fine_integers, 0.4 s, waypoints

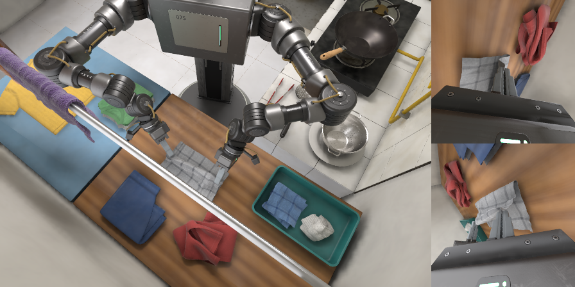R 554 -24 847, 43 51 -74, -48 -57 -67, 2. L 617 176 845, 67 -23 -71, 67 -23 71, 2. Base. Camera 841 224 1751, -37 -9 -93, -22 98 -1
55416,-2432,84692,-22887,8342,-3259,172,61733,17637,84523,19888,14138,5874,199,0,0,0

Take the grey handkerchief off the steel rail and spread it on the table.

52969,-1604,82926,-22904,8348,-3240,0,59385,18485,82804,19895,14151,5866,77,9,0,0
